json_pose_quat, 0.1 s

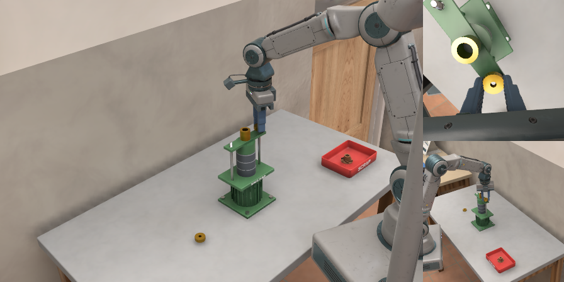R 487 219 1027, 0 0 -100, 99 -10 0, 27. Camera -646 733 1719, 82 -26 -51, -34 -94 -6
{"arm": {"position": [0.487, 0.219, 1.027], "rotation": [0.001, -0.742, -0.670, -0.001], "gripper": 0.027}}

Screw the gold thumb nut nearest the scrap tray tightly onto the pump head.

{"arm": {"position": [0.488, 0.220, 1.024], "rotation": [0.001, -0.891, -0.454, -0.002], "gripper": 0.000}}
